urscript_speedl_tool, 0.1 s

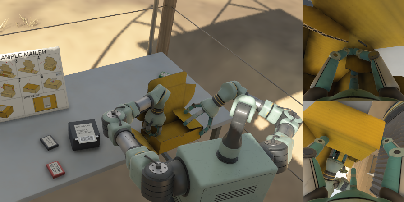R 332 1202 1392, -63 77 -14, 28 6 -96, 126, tips 0 -73 146, 60 35 146, -61 35 146. L 160 1274 1368, -1 100 3, -99 0 -14, 0, tips 0 6 146, 4 -2 145, -10 -2 145. Base. Camera 1291, 8 62 78, 99 -12 0

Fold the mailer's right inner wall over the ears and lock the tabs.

speedl(in_tool([-0.001, 0.000, 0.008, 0.00, 0.12, 0.02]), a=5) # right
rq_move(57) # right
set_thumb([0.000, 0.010, 0.000]) # right
set_index([0.000, 0.000, 0.000]) # right
set_middle([0.000, 0.000, 0.000]) # right
speedl(in_tool([0.000, 0.004, 0.001, 0.00, 0.00, 0.00]), a=5) # left
rq_move(218) # left
set_thumb([0.000, 0.000, 0.000]) # left
set_index([0.000, 0.000, 0.000]) # left
set_middle([0.000, 0.000, 0.000]) # left
set_base([0.000, 0.000, 0.00])
